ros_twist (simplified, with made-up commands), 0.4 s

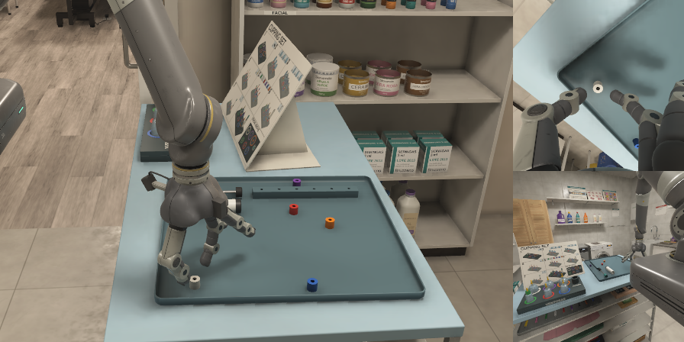R 523 -227 54, 2 2 -100, 62 78 3, 38, tips 0 -32 175, 30 121 160, 0 30 178, -30 125 157. Base. Camera 546 -1118 703, 8 88 -46, 100 -7 3

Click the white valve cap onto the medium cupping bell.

twist: {linear: {x: 0.001, y: 0.003, z: -0.033}, angular: {x: 0.00, y: 0.00, z: 0.00}}
gripper: {position: 0.029}
thumb: {thumb_x: 0.000, thumb_y: 0.010, thumb_z: 0.000}
index: {index_x: 0.000, index_y: 0.000, index_z: 0.000}
middle: {middle_x: 0.000, middle_y: -0.013, middle_z: 0.000}
ring: {ring_x: 0.000, ring_y: 0.000, ring_z: 0.000}
cmd_vel: {linear: {x: 0.000, y: 0.000}, angular: {z: 0.000}}
